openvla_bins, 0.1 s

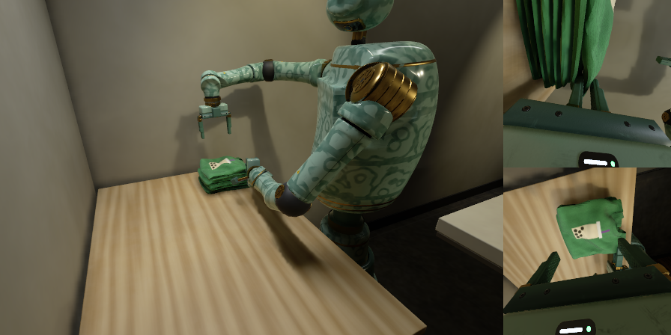R -152 -147 1153, 6 92 38, 90 -21 38, 108. L -16 0 1164, -23 -20 95, -4 -98 -21, 14. Base. Camera 560, 0 -92 -40

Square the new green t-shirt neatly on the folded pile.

128 128 128 128 128 128 251 128 128 128 128 128 129 46 128 128 128
